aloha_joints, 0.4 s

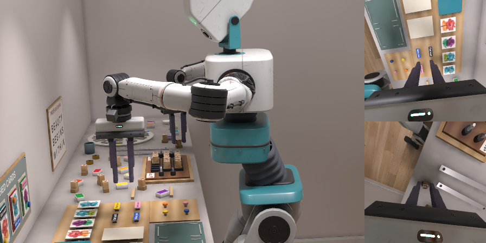R joints 102 91 -111 134 84 -84 109, 293 -359 853, 0 0 -100, 91 42 0, 31. L joints 128 81 -121 119 -82 93 -44, 359 380 942, 0 0 -100, 99 15 0, 31. Torso joints 326. Base. Camera 24 1797 1422, 11 -97 -22, -99 -11 -4
[2.235, 1.411, -2.116, 2.083, -1.429, 1.621, -0.774, 0.25, 1.779, 1.582, -1.936, 2.345, 1.461, -1.463, 1.909, 0.25, 0.326, 0.000, 0.000, 0.000]

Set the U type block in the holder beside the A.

[2.235, 1.411, -2.116, 2.082, -1.429, 1.621, -0.774, 0.25, 1.779, 1.583, -1.934, 2.346, 1.461, -1.464, 1.909, 0.10, 0.326, 0.000, 0.000, 0.000]
